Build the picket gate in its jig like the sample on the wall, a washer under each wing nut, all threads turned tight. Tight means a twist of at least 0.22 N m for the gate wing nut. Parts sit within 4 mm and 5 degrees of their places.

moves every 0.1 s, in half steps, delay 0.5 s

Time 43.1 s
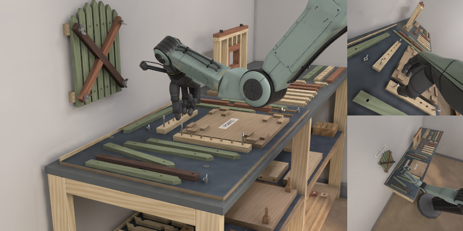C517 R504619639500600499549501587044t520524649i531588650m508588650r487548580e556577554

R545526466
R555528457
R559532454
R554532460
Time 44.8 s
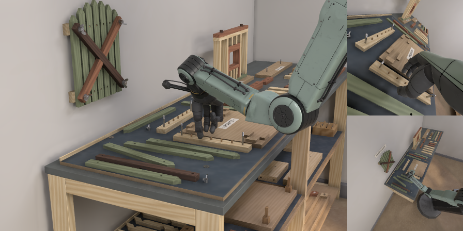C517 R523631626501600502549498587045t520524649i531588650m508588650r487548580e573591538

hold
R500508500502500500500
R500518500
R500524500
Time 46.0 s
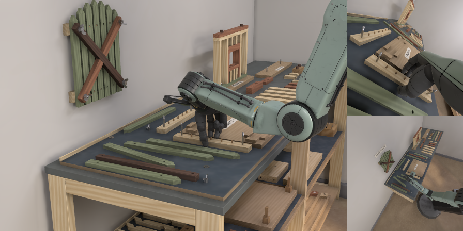C517 R526637623507599513548485586042t520526649i531587650m508587650r487548580e577593533

R497502495491500506500
R499502494491500504500
R499502494493500504500
R499504496
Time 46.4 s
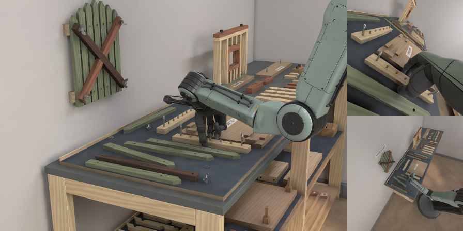C517 R525638622505599509548490587041t520527649i531587650m508587650r487548580e577593533

R500504498498500500500
hold
hold
Rt500502500i500498500
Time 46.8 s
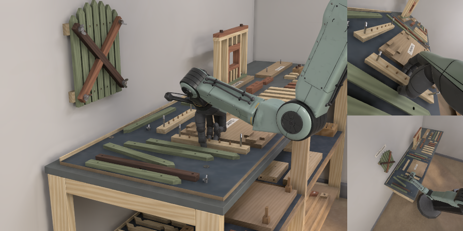C517 R525639621501600502549498587042t520526649i531587650m508587649r487548580e576593534

Rt500505500i500495500m500496500
hold
Rt500505500i500495500m500496501
Rt500506500i500501500m500496501
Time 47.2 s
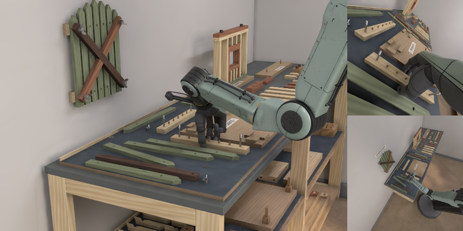C517 R524639620500600500549500587041t520526649i531587650m508587649r487548580e577593534

Rt500506500m500495500
Rt500502500m500494500
Rt501511497i499494499m500496498r500500499
Rt501521495i499489498m500492497r500500496
Rt502529491i499485497m499489495
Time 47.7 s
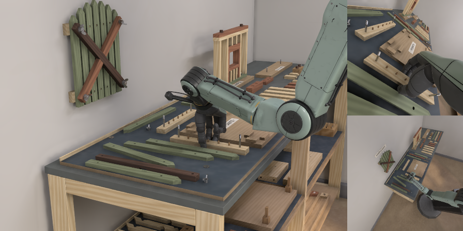C517 R524639620500600500549500587036t520528649i531582650m508583650r487548580e576593534

Ri499489497r500500496
Ri499488497m499487495r500500497
Rr500500497
Rr500500497
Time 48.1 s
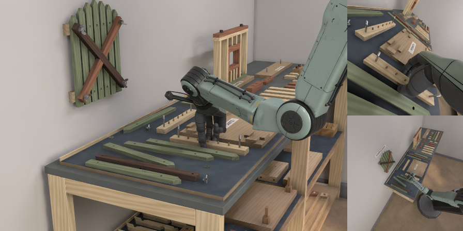C517 R524639620500600500549500587034t520528650i531583650m508580651r487548580e576592534

Rr500501497
R500498502
R503482503i498488497r500501497
R508462506500498500500
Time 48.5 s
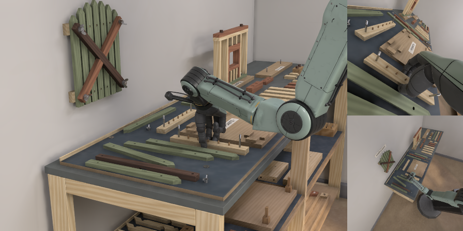C517 R524639620500600500549500587030t520531649i531580650m508580650r487548575e577593534

R520444514500488500500r500501497
R534436520498476500500
R548446529496460501500
R556464535496448501500r499502499
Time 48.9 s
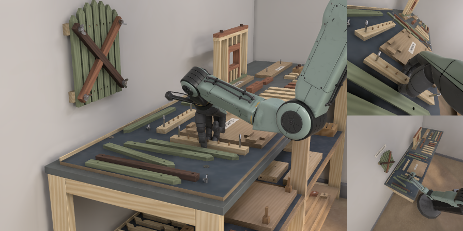C517 R524639620500600500549500587030t520531649i531580650m508580650r487549571e577593534

R559480537496442499500
R556490535496442499500
R554496534496442499500
R554498534496442499500
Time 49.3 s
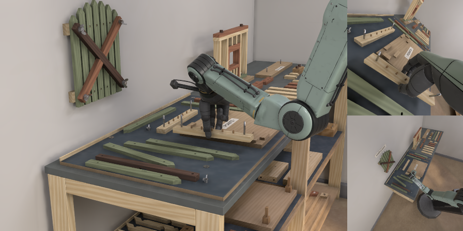C517 R529628623500600499540501591030t520531649i530580650m508580650r487550568e579593535

R554500536496442499500
R554502534495442497500
R554504534497442497500
R554504536497442497500
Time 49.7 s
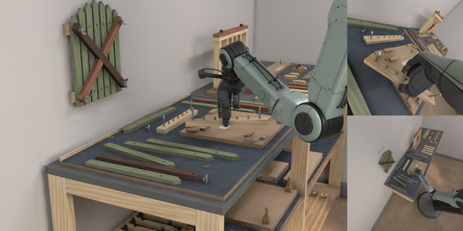C517 R541623631501600495499505600030t520531649i530580650m508580650r486552567e588595535

R556506535497442497500
R561508536497444497500
R563514538499454496500
R561516538499466496500
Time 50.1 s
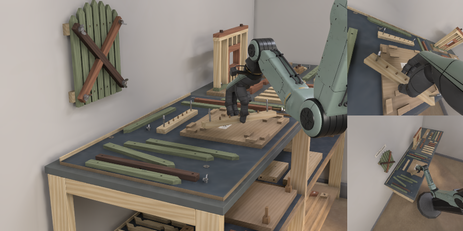C517 R553623638505600493456509590030t520531649i530581650m508580650r486552567e593594541

R546520528500482498500
R527520518
R512512505
hold
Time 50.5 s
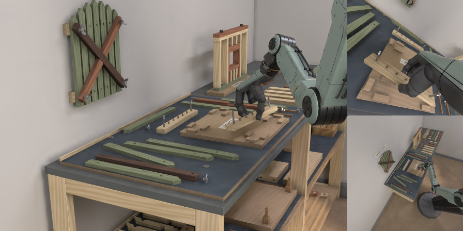C517 R566625646510599494423512562030t520531649i530581650m508580650r486552567e597589553

R500500500
hold
hold
R504502501498498500500
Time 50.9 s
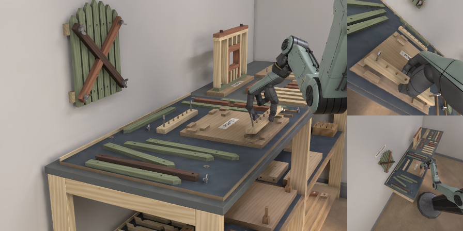C517 R576629653512599495414513549030t520531649i530581650m508580650r486552567e601586561

R507506502498496500500
R505508503
R502508501500498500500
R500508500
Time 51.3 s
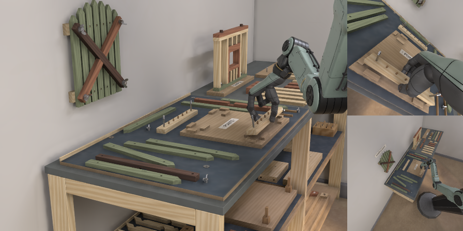C517 R576630653512599495414513549030t520531649i530581650m508580650r486552567e601586561

R498506499
R497502495
R497500495
R497502497497500503500
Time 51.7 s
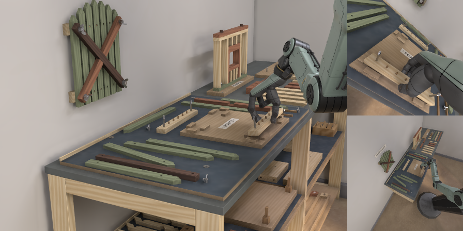C517 R577631653512599495413513547030t520531649i530581650m508580650r486552567e601585562

R498504500495500503500
R499504502t502525493i499486496
R497502503501500504500
R500500500504500509500
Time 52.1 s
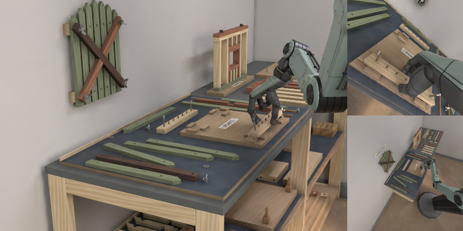C517 R577632653512599495413514547030t520531649i530581650m508580650r486552567e601585561

R503500497507500513500
R503502497510500514500
R503504497508500515500
R502502500504500509500
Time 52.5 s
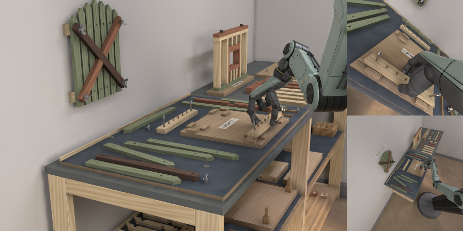C517 R577633653511599492413513547030t520531649i530580650m508580650r486552567e601585563

R502502500
R500500500
hold
hold
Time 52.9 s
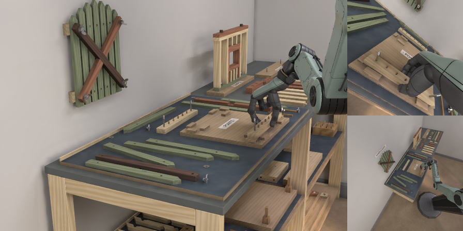C517 R577634653503600497412504547030t520530649i531580650m508580650r486552567e603586559

R500502500498498500500
R500506500
R500508500498500500500
R500508500
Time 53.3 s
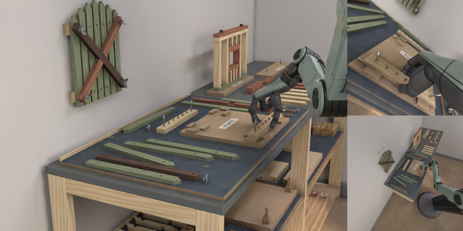C517 R577634653499600499412499547030t520530649i531580650m508580650r486552567e604587558

hold
hold
Rt500514497i499494498m500494498
Rt501500500i500499500m500499500
